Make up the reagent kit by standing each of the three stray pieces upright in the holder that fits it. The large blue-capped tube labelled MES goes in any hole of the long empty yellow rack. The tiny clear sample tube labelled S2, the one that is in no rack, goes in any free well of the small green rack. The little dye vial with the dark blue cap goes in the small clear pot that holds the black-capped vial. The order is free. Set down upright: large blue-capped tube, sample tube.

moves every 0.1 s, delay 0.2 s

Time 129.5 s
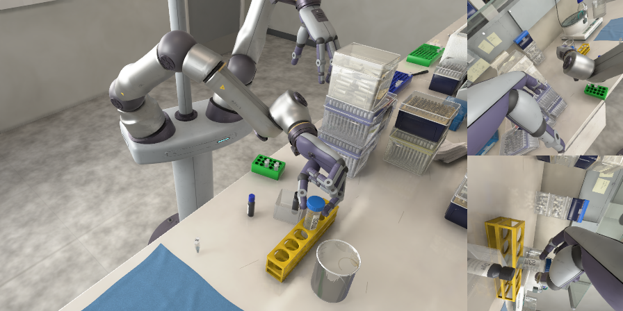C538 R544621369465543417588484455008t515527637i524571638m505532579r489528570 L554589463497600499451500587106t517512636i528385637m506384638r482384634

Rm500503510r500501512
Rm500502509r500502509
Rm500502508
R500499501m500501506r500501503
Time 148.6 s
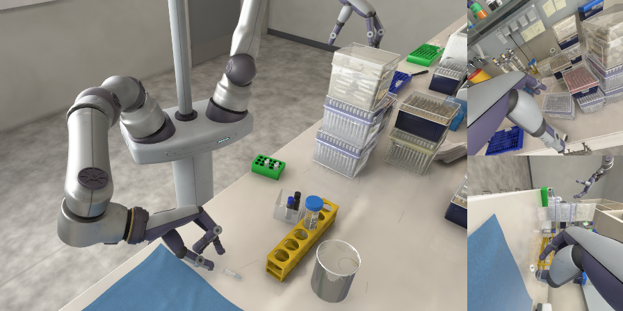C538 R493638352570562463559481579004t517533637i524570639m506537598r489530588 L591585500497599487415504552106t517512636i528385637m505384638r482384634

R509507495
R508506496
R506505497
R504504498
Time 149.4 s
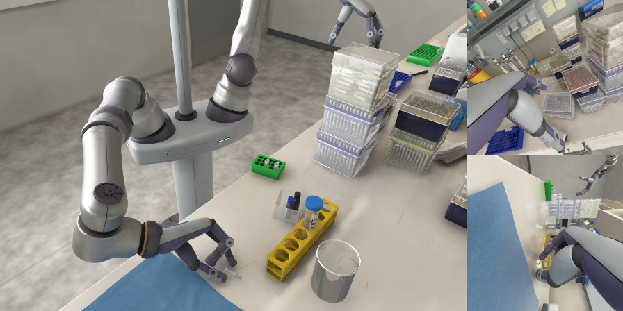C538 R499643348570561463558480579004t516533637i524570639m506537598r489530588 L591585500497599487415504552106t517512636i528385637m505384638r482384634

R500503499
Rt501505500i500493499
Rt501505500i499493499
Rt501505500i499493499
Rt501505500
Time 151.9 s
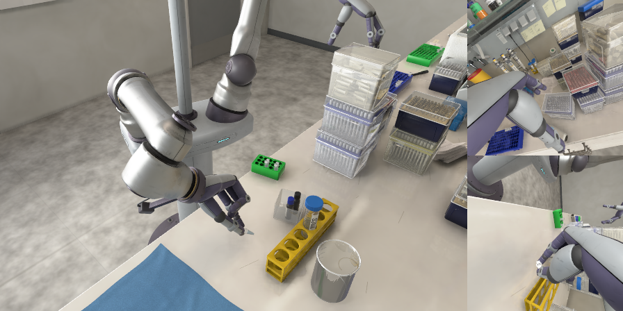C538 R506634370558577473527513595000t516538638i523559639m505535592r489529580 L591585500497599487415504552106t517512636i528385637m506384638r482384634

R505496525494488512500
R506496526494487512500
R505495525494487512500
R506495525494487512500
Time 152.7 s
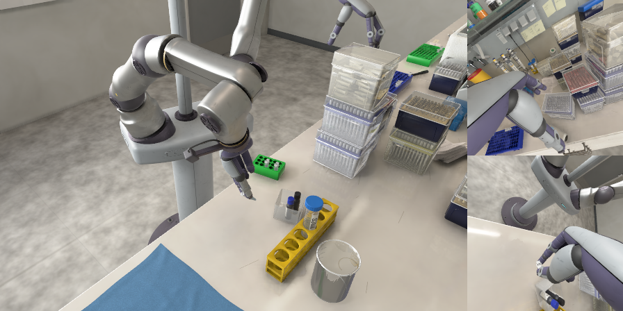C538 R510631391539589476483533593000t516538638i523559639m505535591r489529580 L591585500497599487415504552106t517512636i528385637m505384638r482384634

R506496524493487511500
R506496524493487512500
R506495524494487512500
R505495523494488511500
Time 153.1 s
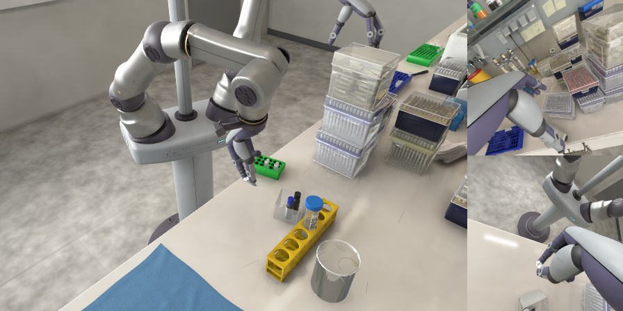C538 R512629403527592472457538582000t516538638i523559639m505535590r489529580 L591585500497599487415504552106t517512636i528385637m505384638r482384634

R506496524493488511500
R506496524493487511500
R507496525493487512500
R506496525493488512500
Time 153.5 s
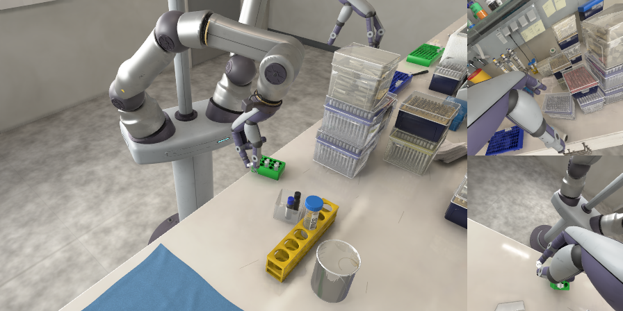C538 R514627414517593466436536568000t516538638i523559639m505535590r489529580 L591585500497599487415504552106t517512636i528385637m505384638r482384634

R506496525493488512500
R506496524493487511500
R507496524493487511500
R507496524493488511500
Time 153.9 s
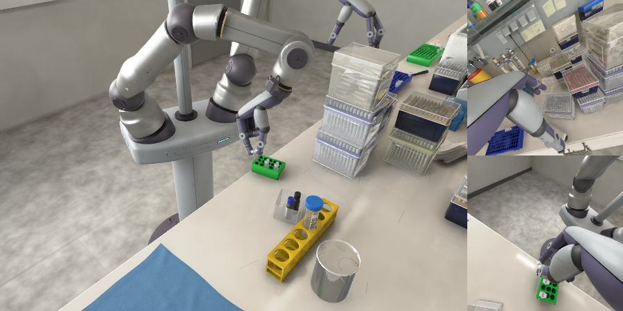C538 R516625424508591459418530549000t516538638i523559639m506535590r489529580 L591585500497599487415504552106t517512636i528385637m505384638r482384634

R507498522493489511500
R508504517493491508500
R508511511495493506500
R506515504497496503500
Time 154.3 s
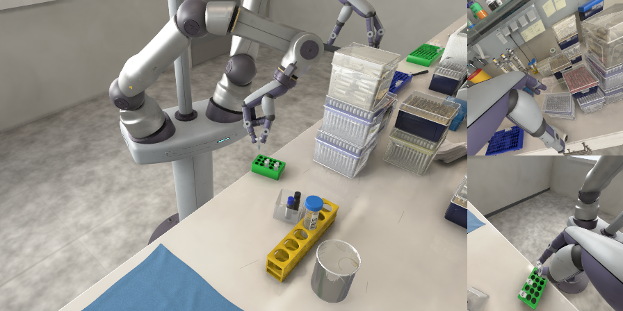C538 R519624433502587451408521532000t516538638i523559639m506535590r489529580 L591585500497599487415504552106t517512636i528385637m505384638r482384634

R503516500
R501511499
R501505500
R500502500
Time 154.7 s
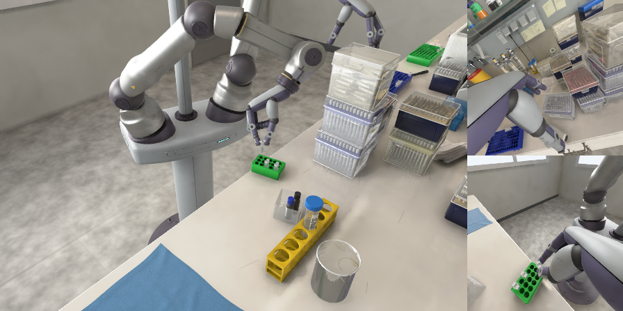C538 R521629437500583445404516523000t516538638i523559639m505535590r489529580 L591585500497599487415504552106t517512636i528385637m505384638r482384634

hold
hold
hold
R500501500500500502500
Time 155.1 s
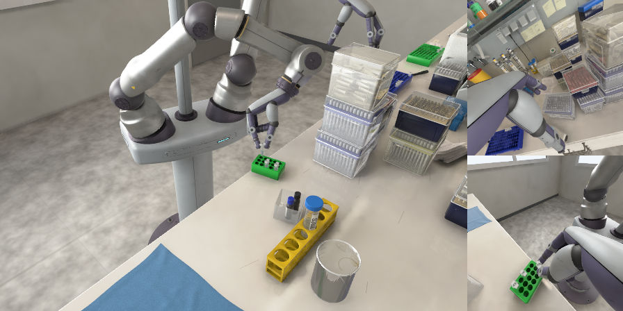C538 R522631437501583445404516523000t516538638i523559639m505535590r489529580 L591585500497599487415504552106t517512636i528385637m505384638r482384634

R499504499500499503500
R500506499
R500507500
R500508500
R499508500
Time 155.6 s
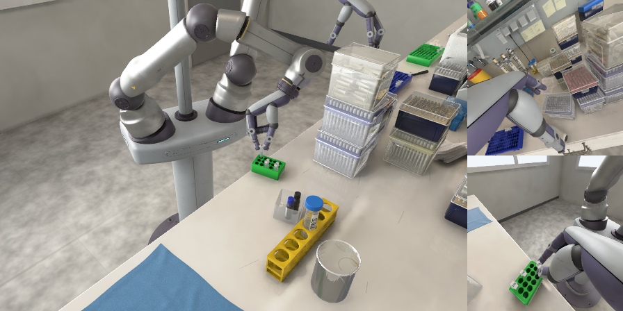C538 R521632436499584445403513522000t516538638i523559639m506535590r489529580 L591585500497599487415504552106t517512636i528385637m506384638r482384634

R500507500
R500506501
R500504500
R500502500
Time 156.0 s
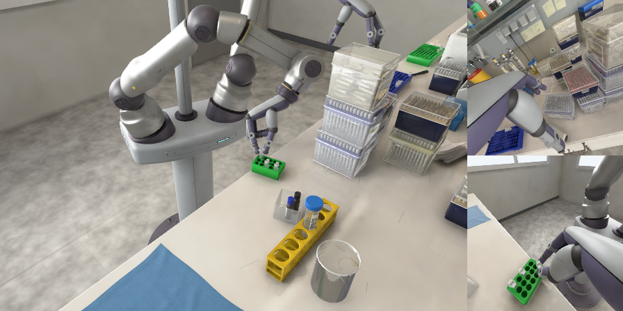C538 R521636436499583445403513522000t516538638i523559639m505535590r489529580 L591585500497599487415504552106t517512636i528385637m506384638r482384634

hold
hold
Rt500506499i500496499
Rt500502500i500499500
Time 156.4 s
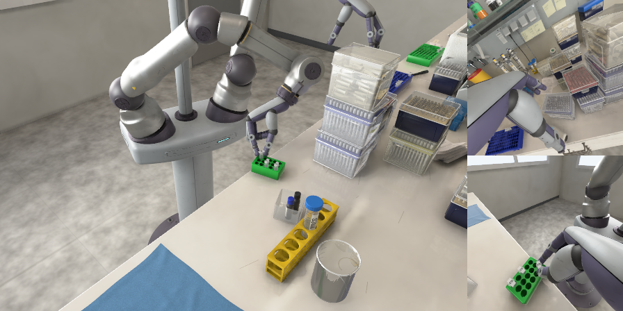C538 R521637436499583445403513522000t516538638i523559639m506535590r489529580 L591585500497599487415504552106t517512636i528385637m506384638r482384634

Rt500499500i500501500m500500499
Rt500499500i500501500m500500499
Rt500499499i500502499m500500501
Rt500498500i500503500m500500501
Rt500495500i501507500m500500502r500500501
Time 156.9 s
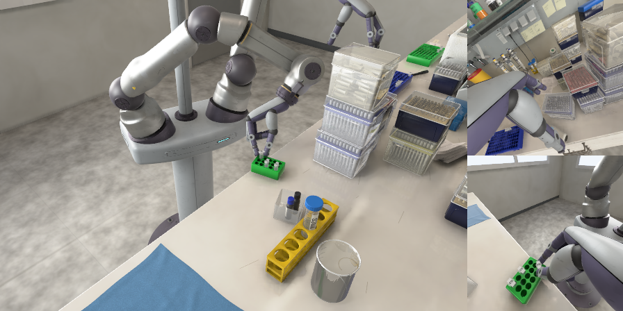C538 R521637436499583445403513522000t516536638i523560639m505535590r489529580 L591585500497599487415504552106t517512636i528385637m505384638r482384634

Rt500491500i501511500m500501505r500501505
Rt500493499i501510499m500501506r500501506
Rt500497499m500501506r500501506
Rr500501504
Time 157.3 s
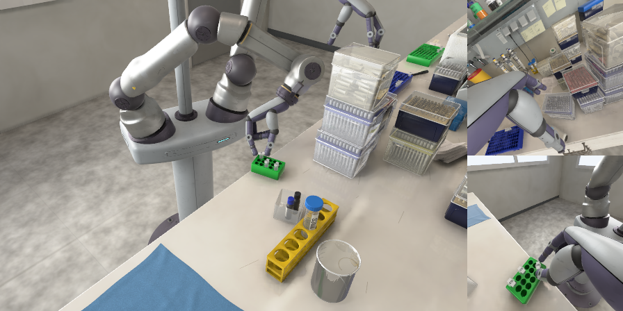C538 R521637436499583445403513522003t516532638i524567639m506535592r489529581 L591585500497599487415504552106t517512636i528385637m505384638r482384634

Rt500501500
R500499501
R500493503
R500486507
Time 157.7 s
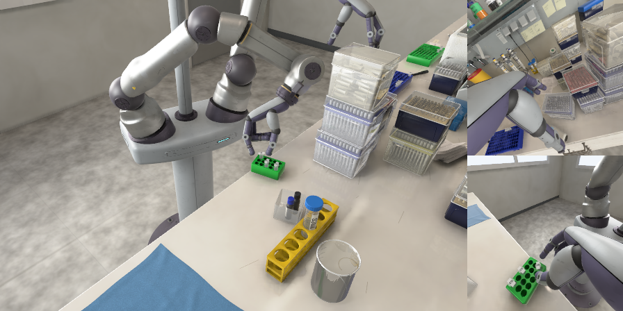C538 R521637437499583445403513522010t516529637i524573638m506536598r489530588 L591585500497599487415504552106t517512636i528385637m506384638r482384634

R499478509m500501501
R495472510
R485467506500501498500
R475465500500501497500
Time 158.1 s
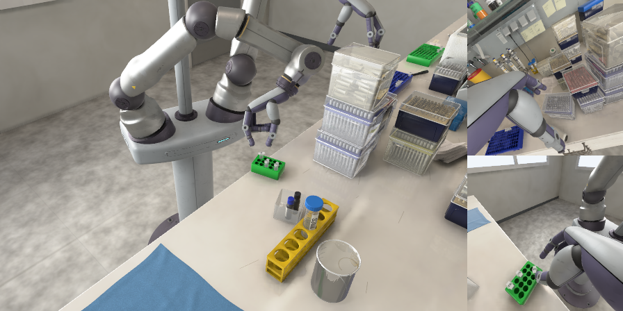C538 R521631439499583445403513522010t516529637i524573638m505536598r489530588 L591585500497599487415504552106t517512636i528385637m506384638r482384634

R472468497
R475475498500501499500
R480482498500501499500
R486488498500500499500
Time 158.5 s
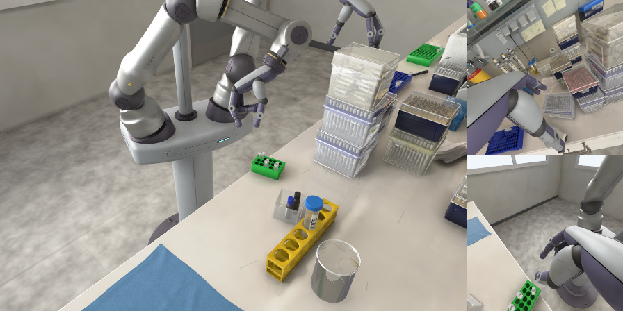C538 R511615440502584445404517523010t516529637i524573638m506537599r489530588 L591585500496599487415504552106t517512636i528385637m506384638r482384634

R493495499
hold
hold
hold
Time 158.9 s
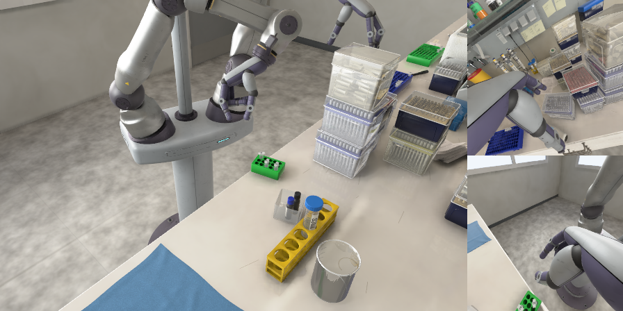C538 R505611439503583445404518523010t516529637i524573638m505537599r489530588 L591585500497599487415504552106t517512636i528385637m506384638r482384634

hold
hold
hold
hold
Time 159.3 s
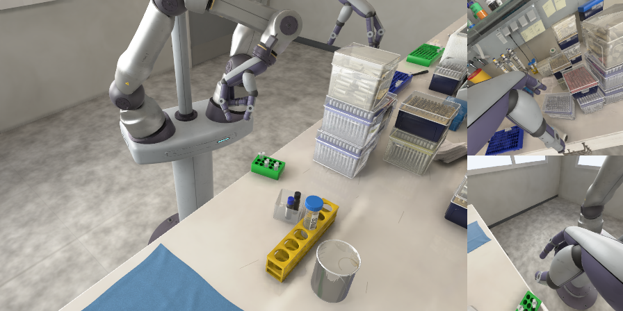C538 R505611439502583445404518523010t516529637i524573638m506537599r489530588 L591585500497599487415504552106t517512636i528385637m506384638r482384634

hold
hold
hold
hold
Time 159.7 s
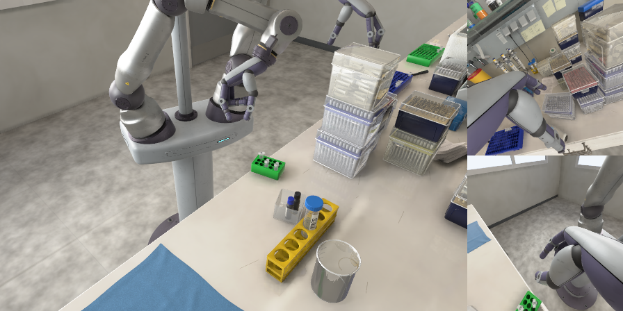C538 R505611439502583445404518523010t516529637i524573638m506537599r489530588 L591585500497599487415504552106t517512636i528385637m506384638r482384634

done
